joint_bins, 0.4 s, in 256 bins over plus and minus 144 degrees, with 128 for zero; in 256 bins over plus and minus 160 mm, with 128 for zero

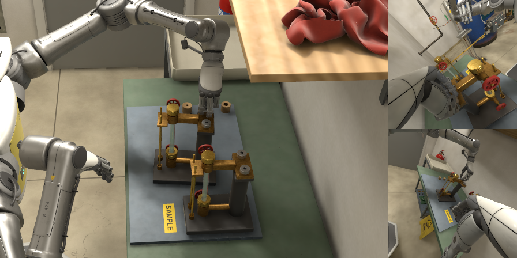R joints 43 89 15 132 -63 93 -153, 313 -260 298, 0 0 -100, 79 61 0, 104, tips 9 -10 133, 25 112 135, 7 113 135, -11 113 131. L joints 104 47 -75 74 135 -75 -49, 677 55 253, 1 0 -100, 15 99 0, 16, tips 16 -32 133, 25 -62 135, 4 -67 135, -11 -43 66. Torso joints 630. Base. Camera 384 -1311 1472, 14 72 -68, 99 -14 5

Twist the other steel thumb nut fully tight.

128 128 128 128 128 128 128 255 128 128 128 128 128 128 128 128 128 128 128 128 128 127 128 126 128 127 127 6 126 150 137 129 117 133 127 116 134 128 128 128 128 128 128 128
